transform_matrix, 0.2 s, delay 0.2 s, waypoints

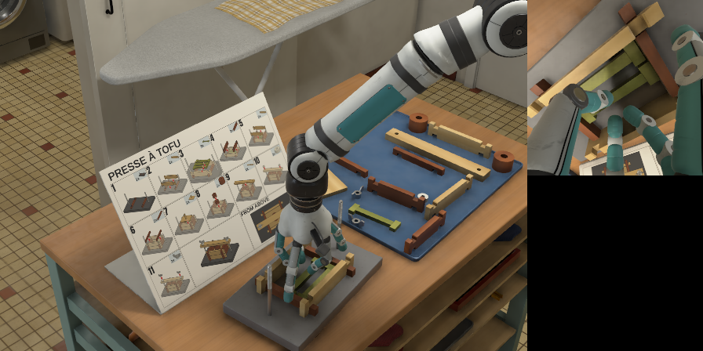R 588 372 66, 0 0 -100, 100 -7 0, 19, tips 0 -17 146, 90 -29 145, 11 14 146, -10 14 146, -89 -29 145. Base. Camera 15 1333 1086, 46 -67 -59, -82 -57 -1
matrix: 0.067 0.998 -0.002 0.588 0.998 -0.067 -0.001 0.372 -0.001 -0.002 -1.000 0.066; gripper: 0.019; thumb: 0.000 -0.017 0.146; index: 0.090 -0.029 0.145; middle: 0.011 0.014 0.146; ring: -0.010 0.014 0.146; little: -0.089 -0.029 0.145
base: 0.000 0.000 0.000

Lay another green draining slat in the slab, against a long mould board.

matrix: 0.067 0.998 -0.005 0.587 0.998 -0.067 -0.003 0.372 -0.003 -0.004 -1.000 0.113; index: 0.107 -0.035 0.134; ring: -0.010 0.014 0.147; little: -0.102 -0.033 0.137
